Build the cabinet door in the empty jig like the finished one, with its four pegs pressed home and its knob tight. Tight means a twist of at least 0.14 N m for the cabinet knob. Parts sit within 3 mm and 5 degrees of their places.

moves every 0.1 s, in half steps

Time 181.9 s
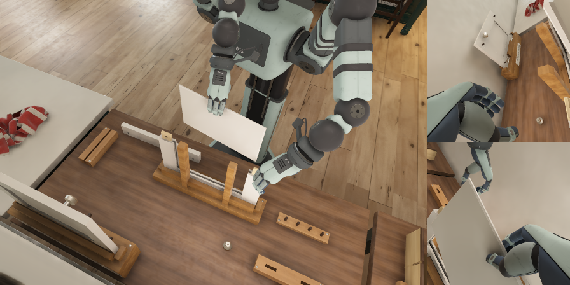C555 R514648380500600497483497401000t516538603i514550604m503547605r489546602e487578465 L545663334500600501594499535035t513484604i517437605m503437606r490437602e581577395

R485502474494484503500
R485502474494484503500
R487502475494488505500
R492498479494490505500
R496498486
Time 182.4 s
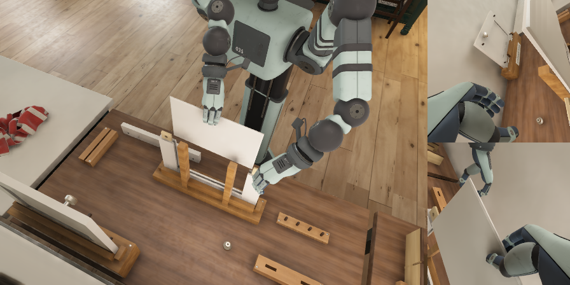C555 R511649372497600492496492400000t516538603i514550604m503547605r489546602e485581462 L545663334500600501594499535035t513484604i517437605m503437606r490437602e581577395

R497498490500498502500
R499498492
R501498494500500504500
hold
hold
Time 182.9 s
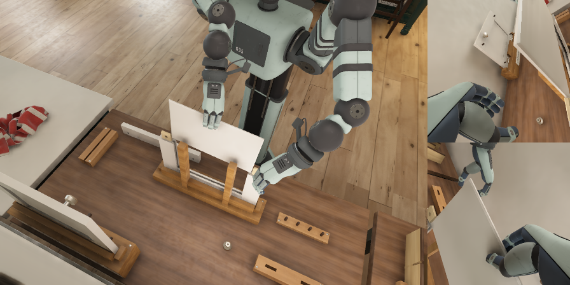C555 R511649369495600493497493400000t516538603i514550604m503547605r489546602e487582460 L545663334500600501594499535035t513484604i517437605m503437606r490437602e581577395

R498496504500500500500 L500498504
hold
hold
hold
hold
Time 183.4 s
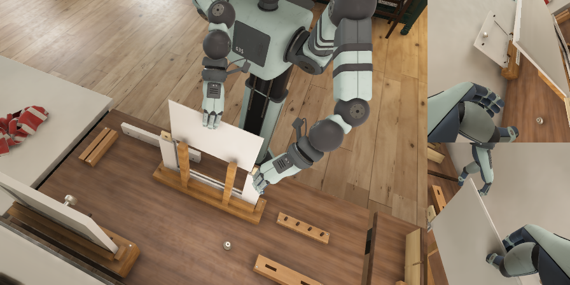C555 R510649370495600493497493400000t516538603i514550604m503547605r489546602e487582460 L545663334500600501594499535035t513484604i517437605m503437606r490437602e581577395

R500498504
R499500506
hold
R499500506
R498502504
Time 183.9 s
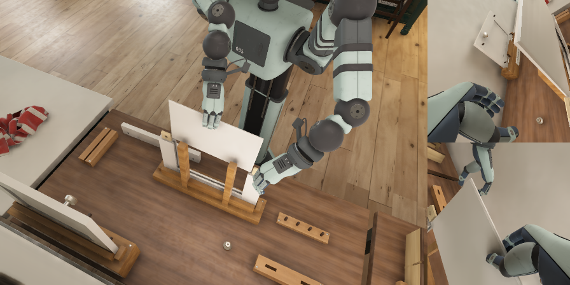C555 R510650370495600493497493400000t516538603i514550604m503547605r489546602e486582460 L545663334500600501594499535035t513484604i517437605m503437606r490437602e581577395

R500504504
R500504504
R500504504
R500504504
R500504504498498498500
